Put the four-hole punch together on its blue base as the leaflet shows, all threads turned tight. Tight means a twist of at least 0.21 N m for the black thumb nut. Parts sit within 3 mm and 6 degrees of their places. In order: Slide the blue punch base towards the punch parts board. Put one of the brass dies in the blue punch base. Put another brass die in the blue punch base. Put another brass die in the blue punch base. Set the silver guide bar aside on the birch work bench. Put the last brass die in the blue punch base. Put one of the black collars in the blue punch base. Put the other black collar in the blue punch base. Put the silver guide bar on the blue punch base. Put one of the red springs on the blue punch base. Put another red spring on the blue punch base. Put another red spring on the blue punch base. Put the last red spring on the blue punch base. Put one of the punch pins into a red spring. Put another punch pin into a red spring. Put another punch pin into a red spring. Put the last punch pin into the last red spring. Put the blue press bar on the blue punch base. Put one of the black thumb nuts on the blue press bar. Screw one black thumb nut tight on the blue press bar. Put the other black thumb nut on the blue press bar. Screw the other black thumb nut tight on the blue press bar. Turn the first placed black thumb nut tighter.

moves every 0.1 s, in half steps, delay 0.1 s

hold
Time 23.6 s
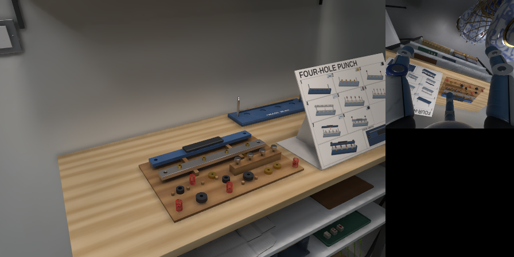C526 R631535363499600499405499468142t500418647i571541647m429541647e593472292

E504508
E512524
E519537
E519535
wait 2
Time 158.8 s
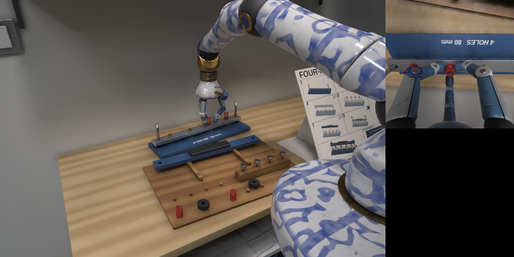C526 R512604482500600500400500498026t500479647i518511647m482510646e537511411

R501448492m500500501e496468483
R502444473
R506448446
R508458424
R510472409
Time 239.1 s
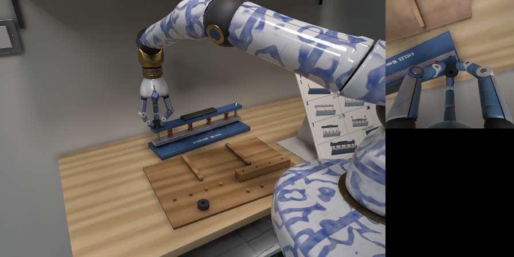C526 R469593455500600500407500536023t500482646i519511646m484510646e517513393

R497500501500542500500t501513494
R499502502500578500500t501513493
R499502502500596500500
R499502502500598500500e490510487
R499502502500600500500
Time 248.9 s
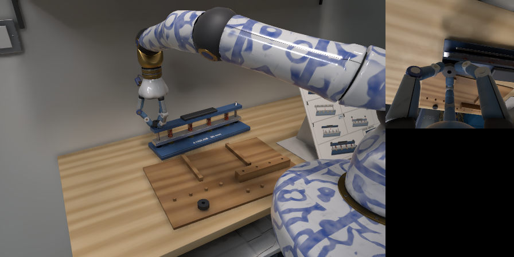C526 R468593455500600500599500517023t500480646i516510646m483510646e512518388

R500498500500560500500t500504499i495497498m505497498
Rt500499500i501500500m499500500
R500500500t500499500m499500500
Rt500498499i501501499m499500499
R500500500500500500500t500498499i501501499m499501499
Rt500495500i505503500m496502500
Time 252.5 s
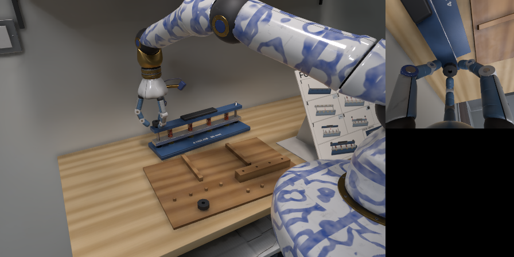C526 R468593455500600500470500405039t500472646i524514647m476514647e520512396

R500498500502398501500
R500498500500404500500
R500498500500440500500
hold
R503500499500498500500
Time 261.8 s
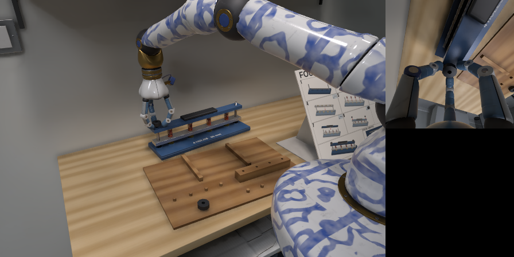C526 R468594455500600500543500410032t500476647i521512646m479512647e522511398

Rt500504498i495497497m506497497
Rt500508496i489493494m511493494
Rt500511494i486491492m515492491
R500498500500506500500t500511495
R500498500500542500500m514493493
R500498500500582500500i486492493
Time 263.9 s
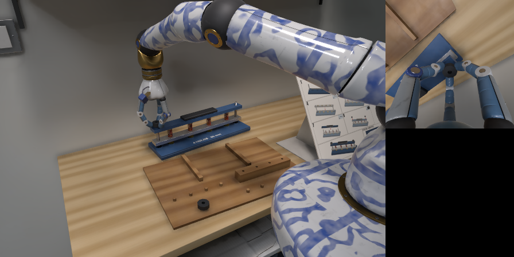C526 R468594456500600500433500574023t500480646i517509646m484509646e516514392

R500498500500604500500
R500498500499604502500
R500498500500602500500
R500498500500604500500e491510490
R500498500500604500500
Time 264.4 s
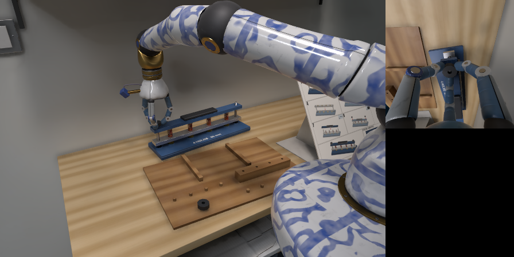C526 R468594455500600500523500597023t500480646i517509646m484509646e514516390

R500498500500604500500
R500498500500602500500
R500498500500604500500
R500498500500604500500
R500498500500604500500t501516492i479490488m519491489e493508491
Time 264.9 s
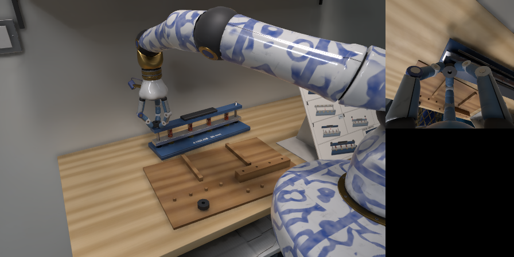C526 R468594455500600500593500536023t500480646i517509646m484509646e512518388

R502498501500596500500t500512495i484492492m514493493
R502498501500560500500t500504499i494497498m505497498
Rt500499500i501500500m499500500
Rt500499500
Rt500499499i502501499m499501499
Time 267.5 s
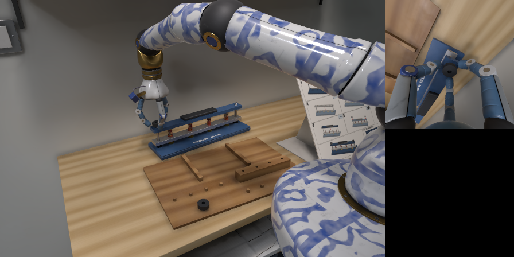C526 R468594456500600500444500583039t500472646i524513647m476513647e515515391

R500498500500398500500
R500500500500398500500
R500500500500398500500
R500500500500396500500e506498502
R501500498502396501500
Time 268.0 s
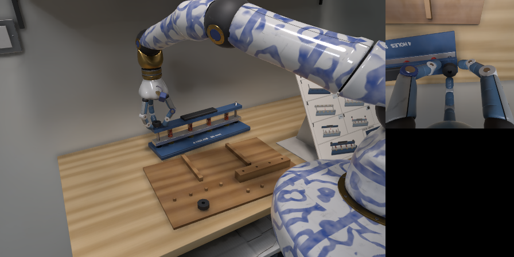C526 R468594456500600500401500510039t500472646i524513647m476513647e518513394

R499500497503398499500
R500498500501396498500
R500500500500396500500
R500500500500398500500
R501498498502398501500
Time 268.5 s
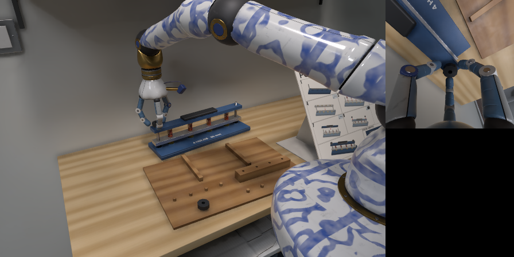C526 R468594455500600500444500417039t500472646i524513647m476513647e520512396

R503500499502396501500
R503500499500396500500
R500498500501406498500
R500500500502440501500e499498502
R500500500
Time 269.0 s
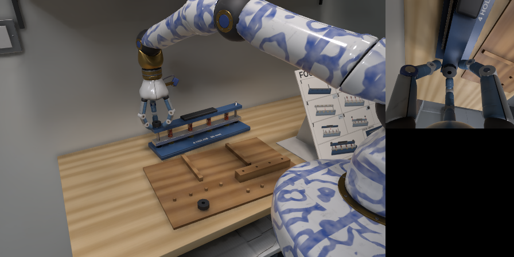C526 R468594455500600500535500406039t500472646i524513647m476513647e522511398

R500498500500498500500
hold
hold
hold
Rt500501501i498499500m503499500
Rt500507501i496498500m505498500
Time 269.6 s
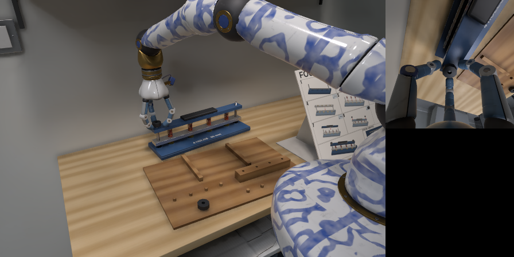C526 R468594455500600500543500410039t500472646i524513647m476513647e522511398

Rt500510500i496498500
Rt500506500i496498500m504498500
Ri496498500m504497500
R502500501t500500499i496498500m504498500
Rt500505498i496498498m504497498
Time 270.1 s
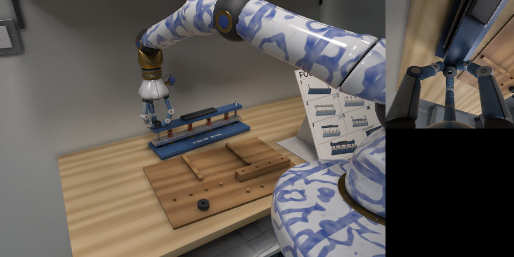C526 R468594455500600500543500410027t500479647i519511647m481511647e522511398

Rt500510496i491495495m510495495
Rt500515494i486492492m515491491
Rt500513494i487492493
R500498500500506500500t500513494i487492493m516491492
R500498500500542500500t500515493i484490491m517490490
R502498501500582500500t500513495i486491493m515491492
R500498500500600500500
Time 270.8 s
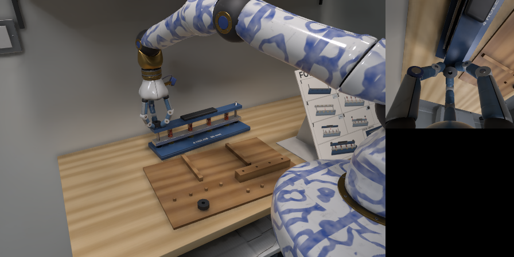C526 R468594455500600500531500405023t500481646i517510646m483510646e522512398

R500498500500604500500t500514493i484490491m517490490
R500498500499604502500t500516492i482489489m519488489
R500498500497602501500i481489489
R500498500497602501500i480489488e487508489
R500498500500604500500
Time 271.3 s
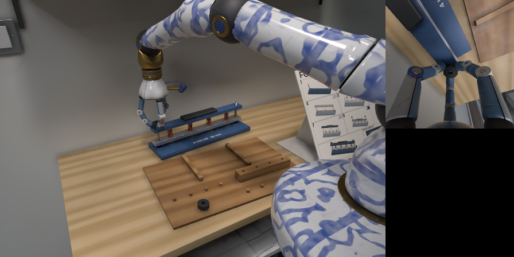C526 R468594456500600500440500420023t500482646i518510646m484510646e520512396

R500498500500604500500
R499498502500602500500
R499498502500602500500
R499498502499604502500
R499498502499604502500
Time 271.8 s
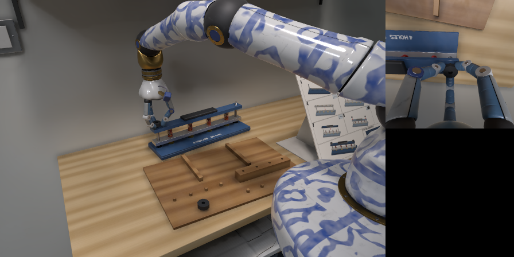C526 R468594456500600500400500505023t500481646i518509646m484510646e517514393

R499498502500604500500
R499498502500604500500
R499498502499602502500
R501498503499604502500e491506490
R501498503500604500500
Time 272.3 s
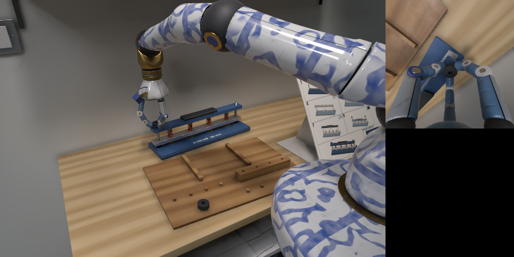C526 R468594455500600499448500585023t500481646i518509646m484509646e516515392

R501498503500602500500
R501498503500602500500
R501498503500602500500
R501498503502602501500
R501498503500604500500
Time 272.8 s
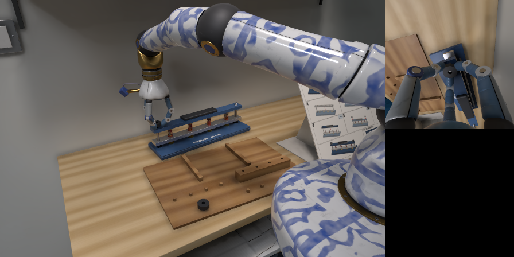C526 R468594455500600499541501591023t500481646i517509646m484509646e514517390

R503498503500604500500e490512494
R503498503501604498500
R501498503501604498500
R503498503500604500500
R504498501500596500500
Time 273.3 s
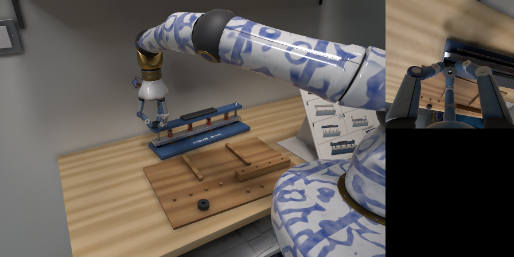C526 R468594455500600500596500527023t500481646i517509645m483509646e512519388

R504498501500562500500
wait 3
Rt500509496i490495495m510494495
Rt500499500i499500500m501500500
Ri501500500m499500500
Rt500499500i501501500m499501500
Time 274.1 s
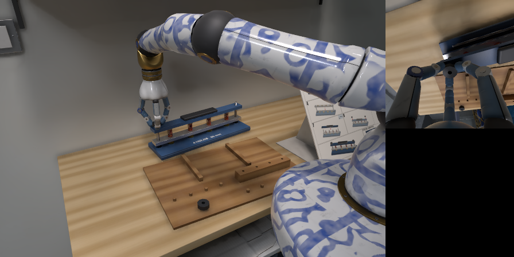C526 R468594455499600500596500471025t500479647i518510646m482510647e511519387

Rt500499500i502501500m499501500
Rt500498500i502502500m499502500
Rt500493499i506504500m494504499
Rt500492499m494505499
Rt500495500i504502501m496503500
Ri502501501
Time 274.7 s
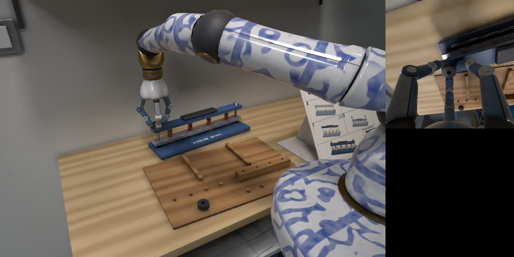C526 R469594456500600500596500471038t500472646i523513646m476513646e511519388

R500494500t500501500
R500484500
R501474496500496500500t500502499i497498499m502499499
R504466491500488500500t500505499i493496498m507496498
R509468478500472500500t500501500i498499500m502499500
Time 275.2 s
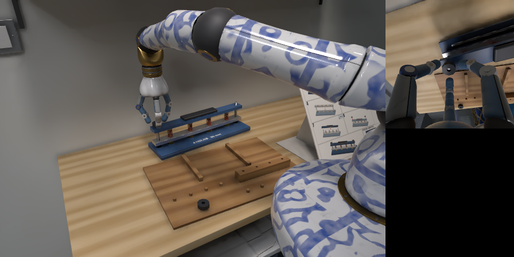C526 R469592456500600500596500472042t500471646i525514647m475514646e512518387

R520482460501452498500i502501501m499501501e488454448
R526492444501438498500e488446433
R529498436501428498500
R531502433501424498500
R531504433501426498500
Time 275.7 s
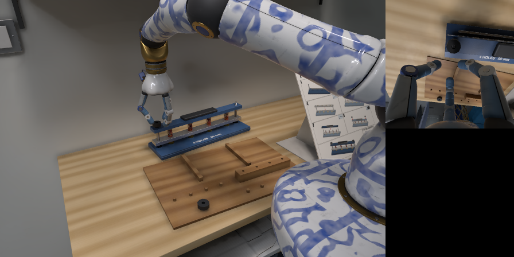C526 R474587444500600500598500519039t500472646i523514647m476514647e510504374

R531506433499426497500
R530506434499426497500
R530508434501424498500
R530510434500426500500e526454465
R531510433499426497500
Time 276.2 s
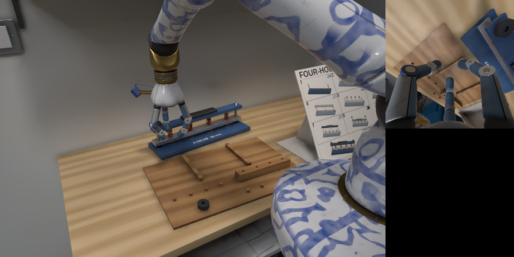C526 R482589426499600501562500578039t500472646i524514647m476514647e515488361

R530512434499424497500
R530512434499424497500
R532512435501426498500
R530514434500426500500
R530516434498426499500
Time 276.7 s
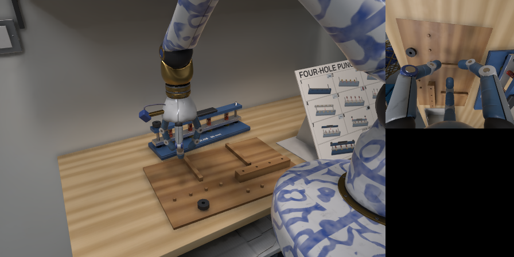C526 R491592407500600501496499600039t500472646i524514647m476514647e524477355

R529520436499426497500
R529522436501426498500
R528522438499428497500
R526524444498432499500e512490496
R521528452498440499500e504496500
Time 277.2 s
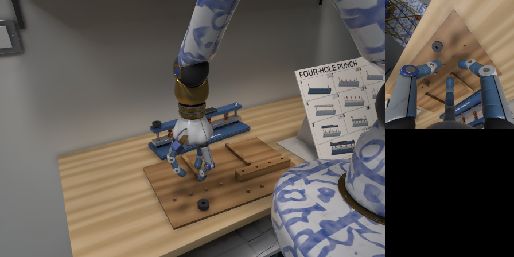C526 R499598390500600501432500573039t500472646i524514647m476514647e532470354

R516530463500448500500
R511528477500462500500
R506526490498480499500
R501518496498492499500
R500508500500498500500
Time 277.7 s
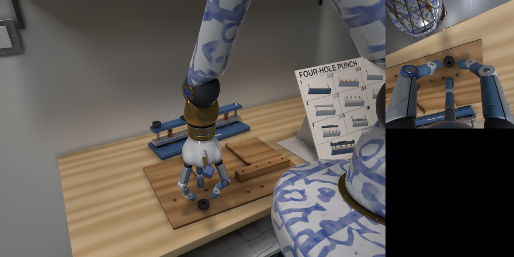C526 R503606381500600500408500539039t500472646i524514647m476514647e531471356

hold
hold
hold
R501510503
R500522504
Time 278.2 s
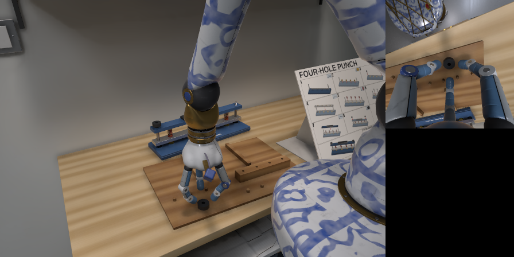C526 R503607381500600500408500538039t500472646i524514647m476514647e531472356

R500528504
R501528503
R500524500
R500518500
R500508500
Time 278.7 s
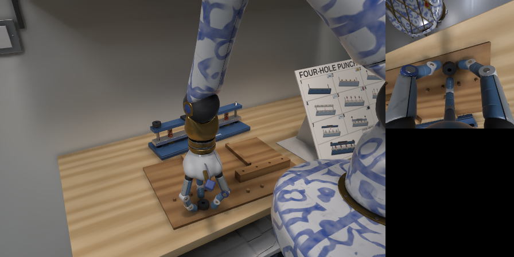C526 R503614382500600500408500538039t500472646i524514647m476514647e526476360

hold
hold
Rt500504500i495497500m504497500
hold
Rt500504501i495497500m504497500
Rt500504501i495497500m505498500
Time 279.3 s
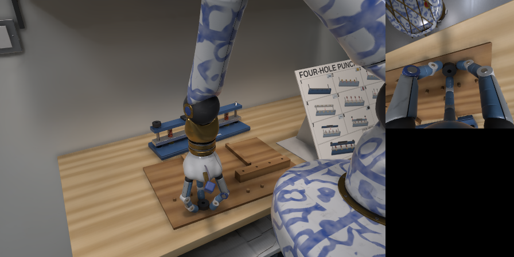C526 R503615382500600500408500538032t500476646i520512647m479512647e526477361

Rt500505500i495497500m505498500
Rt500506500i495497500m505498500
Rt500502499i498499499m501499499
Rt500507497i492495495m507495496
Rt500511495i486491492m513492493
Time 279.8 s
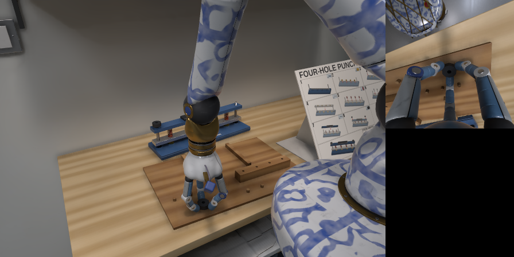C526 R503614382500600500408500538026t500479647i517510648m482511647e526477361

Rt500514493i482489490m517490491
Ri483490491
Ri484490491m515491492
hold
hold
R500488500
